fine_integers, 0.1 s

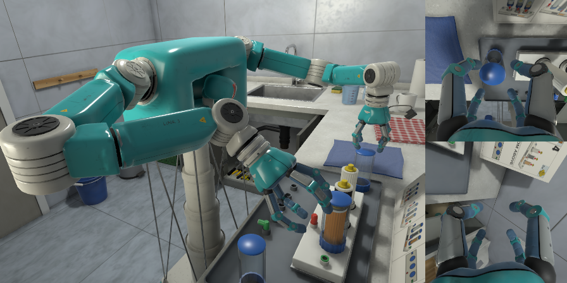R 507 -310 255, 77 2 -64, 58 -44 69, 62, tips 0 -38 123, 38 0 123, 0 38 123, -38 0 123. L 538 199 175, 0 2 -100, 73 -68 -1, 67, tips 0 41 123, 40 0 123, 0 -40 123, -40 0 123. Base. Camera 603 -714 566, -54 74 -40, 82 56 -7
50696,-30999,25471,21176,13361,10153,6193,0,-3773,12315,3823,0,12323,0,3759,12348,-3765,0,12333,53827,19929,17462,-28666,-12545,-141,6720,0,4057,12304,4003,0,12313,0,-4003,12312,-4003,0,12312,0,0,0

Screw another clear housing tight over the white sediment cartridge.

50630,-32317,25893,19755,13868,10394,6188,0,-3734,12320,3814,0,12331,0,3701,12354,-3719,0,12336,53857,20041,17178,-28638,-12641,-190,6774,0,4099,12321,4044,0,12316,0,-4045,12316,-4044,0,12316,3,0,-2
